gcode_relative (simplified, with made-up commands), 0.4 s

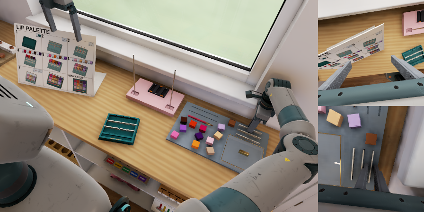R 765 -413 27, 0 0 -100, 100 0 0, 18. L 605 457 318, 0 0 -100, 0 -100 0, 128. Base. Camera 42 -243 813, 60 26 -76, 45 -89 6

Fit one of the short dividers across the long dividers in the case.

T1 G91 G1 X-0.2 Y-0.2 Z-1.8
